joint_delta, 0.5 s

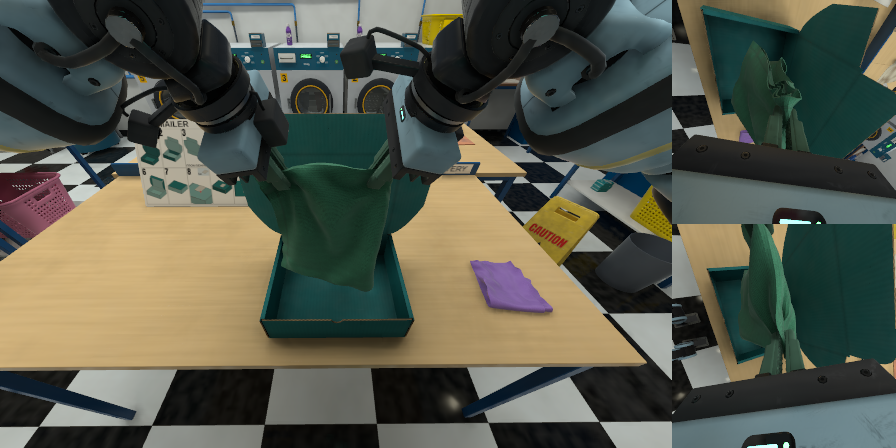R joints 124 30 -64 112 -94 94 -12, 479 -58 346, 41 30 -86, 90 1 43, 7. L joints 135 34 -77 112 -88 88 -12, 481 79 343, 42 -22 -88, 90 0 43, 7. Torso joints 419. Base. Head 0 42. Camera 191 0 513, 74 0 -67, 0 -100 0

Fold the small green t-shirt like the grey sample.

R500499500499500500500499 L500501500500501500500497 B499511500
